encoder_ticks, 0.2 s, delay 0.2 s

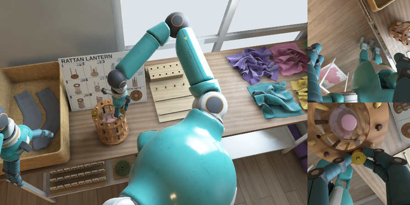R joints 120 57 -100 123 106 -68 154, 361 -99 220, 0 0 -100, 34 -94 0, 19, tips 0 -21 144, 12 15 146, -12 15 146. L joints 128 87 -69 107 -51 115 -15, 327 273 496, 0 -1 -100, 27 -96 1, 126, tips 0 75 145, 12 -74 147, -12 -74 147. Torso joints 471. Base. Camera -57 245 1162, 30 -42 -85, -78 -63 4
3413,2697,912,3443,3250,1277,3795,19,0,-21,144,12,15,146,-12,15,146,3504,3039,1258,3269,1471,3357,1873,126,0,75,145,12,-74,147,-12,-74,147,471,0,0,2048

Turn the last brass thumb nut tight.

3437,2713,934,3433,3290,1245,3786,23,0,-23,144,12,17,146,-12,18,146,3504,3039,1258,3269,1471,3357,1874,126,0,75,145,12,-74,147,-12,-74,147,471,0,0,2048
